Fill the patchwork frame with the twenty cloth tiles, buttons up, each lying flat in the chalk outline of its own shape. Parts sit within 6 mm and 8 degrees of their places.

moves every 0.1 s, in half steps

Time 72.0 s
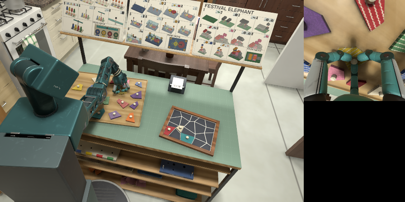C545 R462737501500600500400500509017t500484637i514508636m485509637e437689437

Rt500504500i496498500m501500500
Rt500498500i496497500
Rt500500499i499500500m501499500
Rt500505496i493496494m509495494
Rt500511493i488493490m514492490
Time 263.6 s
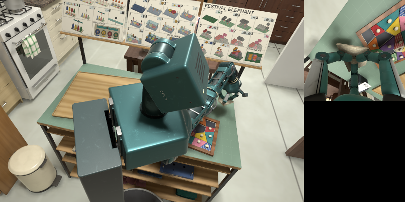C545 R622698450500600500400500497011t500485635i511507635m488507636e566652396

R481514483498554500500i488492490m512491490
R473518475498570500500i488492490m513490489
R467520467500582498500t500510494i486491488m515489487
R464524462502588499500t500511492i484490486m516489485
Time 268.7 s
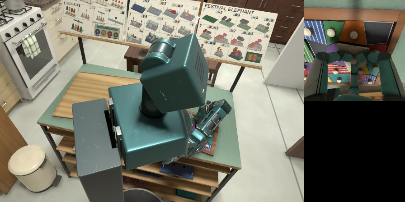C545 R591732427500600500563500422011t500485636i511506636m488507636e557694369

Ri488491490m512490490
R500506500i488491490m512490490
R500512502500498502500i488491490m512489490
R500518500i488491490m512489490
R500516500i488491490m512489489
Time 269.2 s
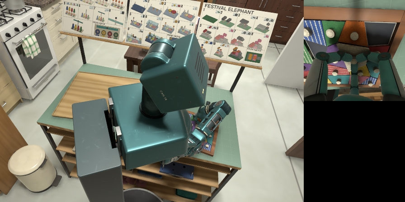C545 R591734427499600500564500423011t500485636i511506636m488507636e557694369

R500516500i488491490m512489489
R500514500i489492491m511491490
R498510500t500503498i495496496m505495496
Rt500499500i499500500m501500500
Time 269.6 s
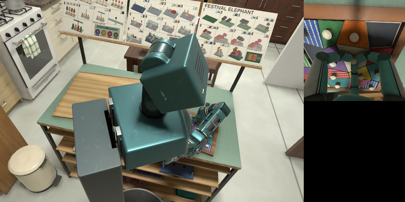C545 R591737427499600500564500423011t500485636i511506636m488507636e557694369

R500502500t500499500i501500500m499500500
Rt500498500i501501500m499501500
Rt500498500i502501500m498501500
Rt500497500i503502500m497502500
Rt500497500i503502500m497502500
Rt500497500i503502500m497502500
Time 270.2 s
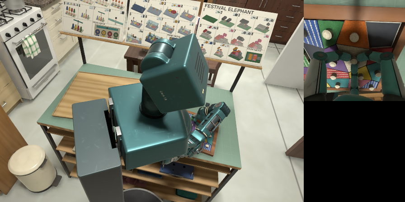C545 R591737427499600500564500423018t500481636i514508635m485509636e557694369

Rt500497500
Ri502501501m498501501
R500490500
R500476500t500498500i504502501m497502501
R489462502500496500500t500498501i504503501m497502501
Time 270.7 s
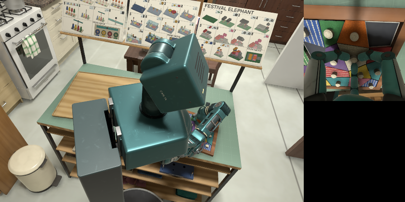C545 R591735427499600500564500423024t500478635i517510636m482510636e557694369

R472458506500492498500t500499501i503502500m498501500
R443458515502486499500
R416462525502478499500
R395470536504474499500
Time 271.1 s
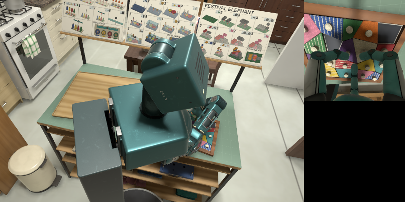C545 R581727430501600501571500430029t500477636i520511636m481511636e553695371

R382482544506472499500
R376492544508470500500
R371498539506468501500
R370498535503468503500
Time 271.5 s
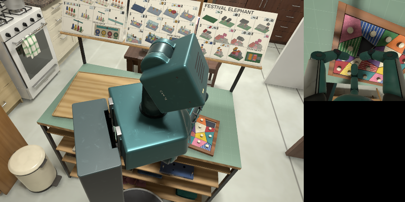C545 R555724439501600506584503446029t500477636i520511636m481511636e542698375

R370500528501468502500
R369500522501468502500
R366500517502466500500
R365498513500466500500
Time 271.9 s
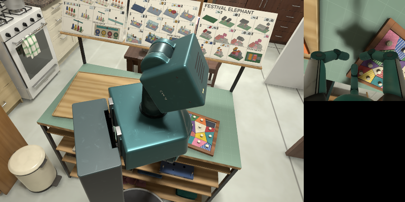C545 R528724444499600507594503467029t500477636i520511636m481511636e530699378

R366500509500464502500
R368504501498462501500
R368510491496460499500
R382518484493462496500
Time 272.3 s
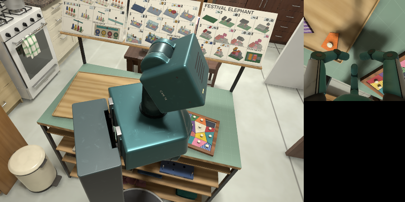C545 R501725444498600504600502494029t500477636i520511636m481511636e518697381

R403526483491466496500
R435528488495474497500
R460528495498484500500
R482518500
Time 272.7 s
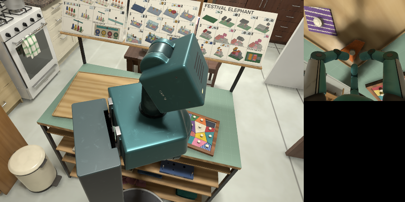C545 R486730441501600500599499512029t500477636i520511636m481511636e511696382

R494508501
hold
hold
hold
R500516502
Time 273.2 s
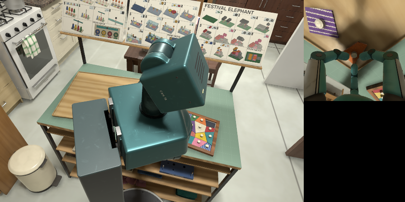C545 R484732441500600500599500513029t500477636i520511636m481511636e510696382

R497530503
R497532503
R498520501t500504500i498499500m502499500
R500510500t500506500i496498500m504498500
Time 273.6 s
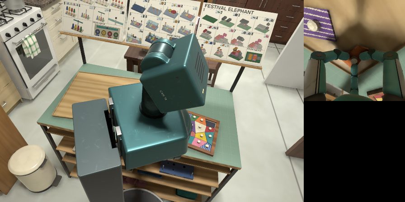C545 R484737442500600500599500513029t500477636i520511636m481511636e510697381

hold
Rt500504500i496498500m504498500
Rt500503500i496498500m504498500
Rt500503500i496498500m504498500
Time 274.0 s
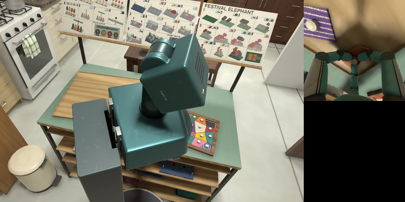C545 R484737442500600500599500513017t500484636i515509636m485509636e510697381

Rt500504500i496498500m500500501
Rt500498500i496498500m499500500
Rt500500499i499500500m501500500
Rt500505496i493496495m509495494
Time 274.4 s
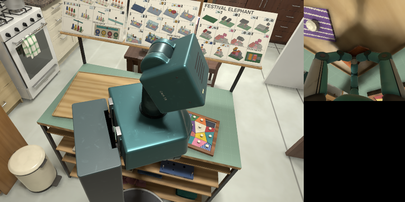C545 R484737442500600500599500513015t500484636i512507637m485509637e510697381

Rt500511493i488493490m514492490
Ri487493489m514492489
R500496500i488493490m513492490
R500480500i488493491
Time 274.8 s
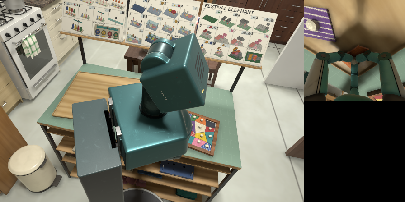C545 R484737442500600500599500513011t500486635i511506635m487508636e510697381

R503460505502498500500
R513448524510488502500
R527448550517476506500
R540454584530466505500
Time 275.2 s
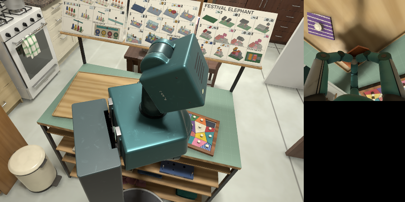C545 R488727449497600509597501524011t500486635i511506635m487508636e512694386

R550462607538462503500
R565474612541454493500
R579486606538448480500t500509494i488493490m514492490
R588492589534440469500t500511493i486492488m516491488
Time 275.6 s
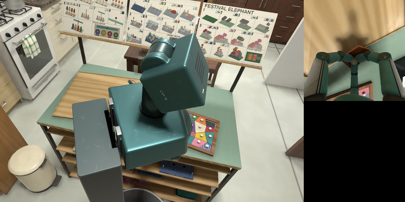C545 R502722472497594534583484554011t500486635i511506635m487508636e517682397

R592496572530434462500t500512492i484491487m517490487
R595496552523430456500t500513491i483490486m518490485
R592498535515426454500
R590498518507424452500
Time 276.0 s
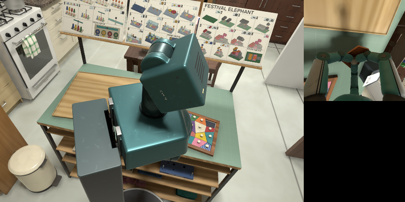C545 R521722483502588547538456581011t500487635i511506635m487508636e522672404

R589500505503422453500
R588500494497420452500
R588500484493420453500
R588500470488422454500
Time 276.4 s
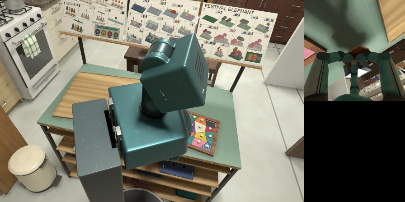C545 R537721482503588548482454587011t500487635i511506635m487508636e525670404

R587502455482426455500
R585504438475430457500
R580504425470432462500
R576508405464438471500
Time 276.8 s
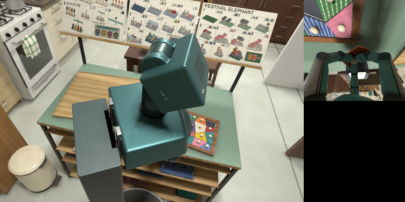C545 R556722468507594533426483565011t500487635i511506635m487508636e528679398

R568512389458444479500
R550522385459454492500
R532530393462462503500
R521532413469470509500
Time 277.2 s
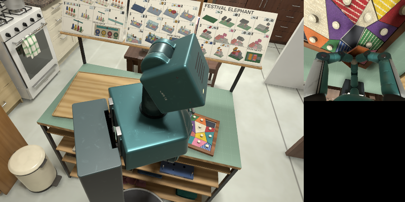C545 R566727445503600508409500541011t500487635i511506635m487508636e532690388

R517530436475476508500
R512528466486486505500t500511492i485492487m517492487
R505524487t500508495i488494491m514494491
R500514498498498500500m514494491
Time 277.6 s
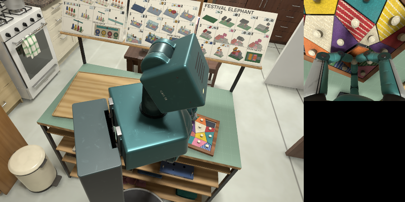C545 R568732438500600500406500533011t500486635i511506636m487508636e533694384

Rm514494491
Rm514494491
R500500500m514494491
Rm514494490
Rm514494490
Rm514494490
Rm514494490
Rm514494490
Rm514494490
Ri488494491m514494490
R498506500502502500500i488494491m514494490
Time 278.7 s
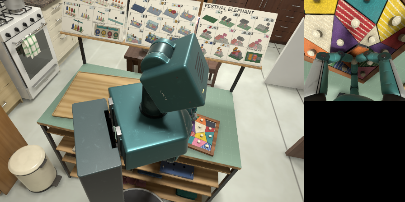C545 R568732438500600499405500533011t500486635i511506636m487508636e533694383

R499512498i488494491m514494490
R499516498i488494491m514494490
R500516500i488494491m514494490
R500516500i488494491m514494490
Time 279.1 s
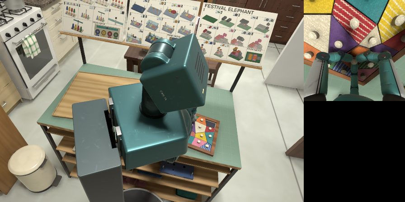C545 R568735438500600500406500533011t500486635i511506636m487508636e533695383

R500514500t500507496i491495493m511495493
Rt500502499i497498498m504498498
R500502500t500499500i501500500m500500501
Rt500499500m499501500
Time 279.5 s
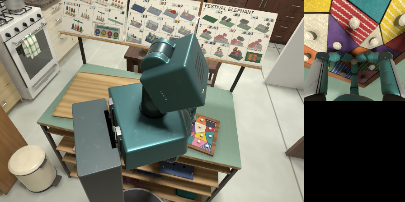C545 R568737438500600500406500533014t500485636i512507636m486508636e533695382

Rt500498500i501501500m499501500
Rt500498499i502501499m498501499
Rt500497499i503502499m497502499
Rt500497500i503502500m497502500
Rt500498500i502501500
hold
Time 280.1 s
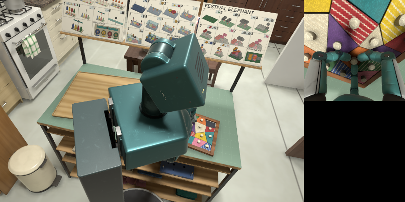C545 R568737438500600500406500533021t500481635i516509635m483510636e533695382

R500498500
R500486500
R498470501502502500500t500497500i503502500m498501500
R489460512505506497500t500497501i504502501
R479456528510512494500t500497501
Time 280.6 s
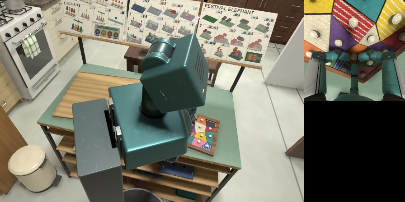C545 R567732439501600502406500535025t500479635i517510636m481511636e533694383

R469456558518516492500m499501501
R464460588529520491500
R450470605534524494500
R434476610537532501500
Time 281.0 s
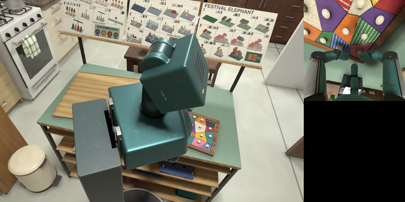C545 R559724455508598519412498548028t500478636i519511636m480511637e528688391

R417484605536540513500
R403490594536546523500
R392496579531554532500
R388498565526560539500
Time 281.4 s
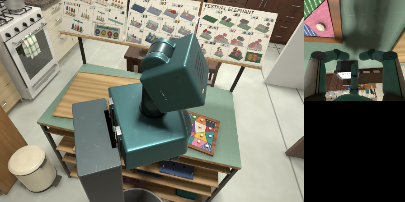C545 R540722475505592540434473570028t500478636i519511636m480511637e522678400

R385498548520566544500
R385498532513570546500
R385500516507572547500
R387500501501572546500
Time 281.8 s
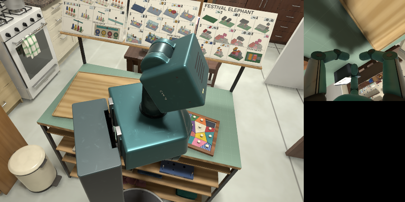C545 R516721483500587549485452586028t500478636i519511636m480511637e515670405

R388500487495572546500
R389500475489572545500
R388502461481570543500
R389504447476568541500
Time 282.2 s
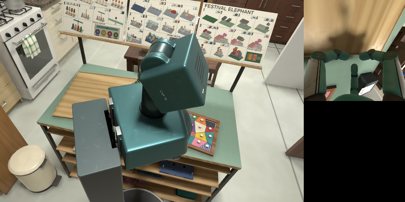C545 R493721479498590543543462582028t500478636i519511636m480511637e509672403

R392506429469562536500
R395508413462558528500
R407514401457550514500
R421522394456544504500
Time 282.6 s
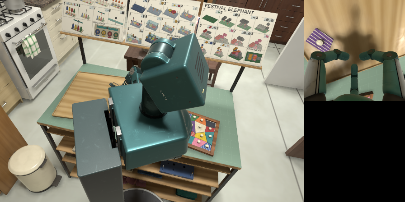C545 R472723462494598521578491562028t500478636i519511636m480511637e503680397

R434528408462538497500
R445532431470532495500
R459530463483524496500
R473528485492518498500
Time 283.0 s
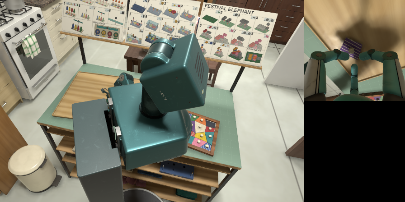C545 R460729446500600501590500543028t500478636i519511636m480511637e497684392

R486516499
hold
hold
R500500500
hold
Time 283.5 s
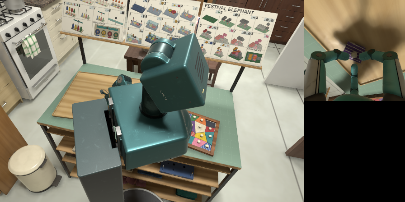C545 R458732446500600500592500539028t500478636i519511636m480511637e496684391

hold
hold
R498514501
R498528501
R498530501
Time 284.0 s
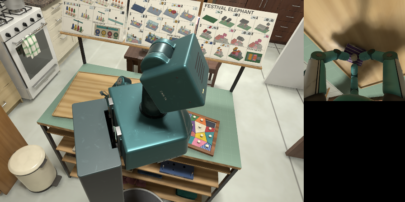C545 R458735446500600500592500540028t500478636i519511636m480511637e496684391

R500522500t500503500i498499500m503498500
Rt500505500i496498500m505497500
Rt500505500
R500500500t500504500i496498500m505497500
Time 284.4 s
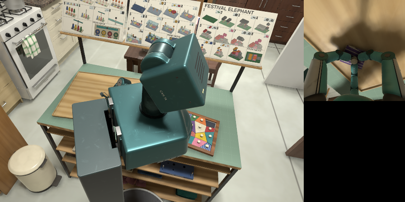C545 R458737446500600500592500540021t500482636i517510636m484509637e496685391

Rt500504500i496498500m505497500
Ri496498500m505497500
Rt500499500i496498500m500500499
Rt500500499i499500500m501499499
Rt500505496i493496495m508495494
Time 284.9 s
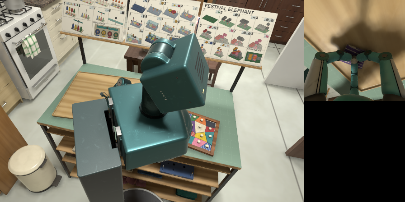C545 R458737446500600500592500540015t500483637i513507637m486508637e496685391

Rt500511493i487493490m515491489
R500496500
R500480500
R506460501
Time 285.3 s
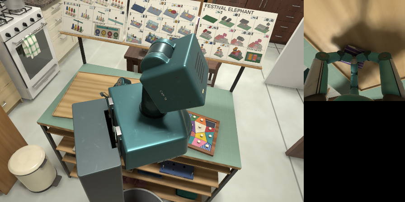C545 R458736446500600500592500540011t500485635i512507636m488507636e496684391

R530454505504490501500
R558456516507478504500
R577460549521476507500i487493490m514492489
R583462582533478508500t500511493i486492488m515491488
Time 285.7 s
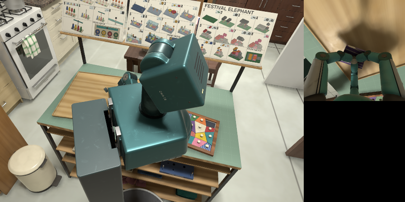C545 R467727451497600507587499550011t500485635i512507636m488507636e501684393

R591472594538476503500t500510494i487492489
R597482591538472495500t500509495i488493491m513492491
R605488583534466486500
R612492572532462479500t500510494i487492489m514491489
